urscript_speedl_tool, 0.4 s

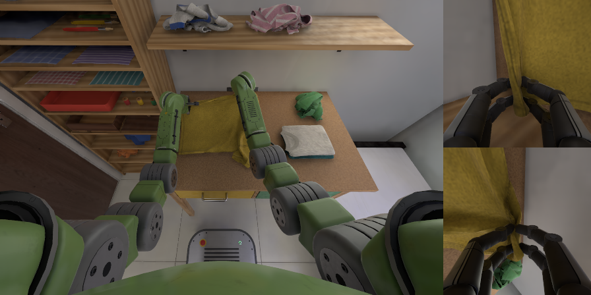R 144 557 700, 25 68 69, 0 -71 70, 0, tips 19 -10 145, 18 5 143, -18 7 144, -18 -8 145. L -198 623 678, 1 70 71, 0 71 -70, 0, tips 19 10 146, 18 -3 142, -18 -8 144, -18 7 144. Base. Head 0 57. Camera 1517, 0 84 54, 100 0 0

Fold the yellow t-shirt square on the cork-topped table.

speedl(in_tool([0.010, -0.019, 0.060, 0.00, 0.00, 0.00]), a=5) # right
rq_move(255) # right
set_thumb([0.000, 0.000, 0.000]) # right
set_index([0.000, 0.000, 0.000]) # right
set_middle([0.000, 0.000, 0.000]) # right
set_ring([0.000, 0.000, 0.000]) # right
speedl(in_tool([0.000, 0.011, 0.067, 0.00, 0.00, 0.00]), a=5) # left
rq_move(255) # left
set_thumb([0.000, 0.000, 0.000]) # left
set_index([0.000, 0.000, 0.000]) # left
set_middle([0.000, 0.000, 0.000]) # left
set_ring([0.000, 0.000, 0.000]) # left
set_base([0.000, 0.000, 0.000])
set_head([0.00, 0.00])
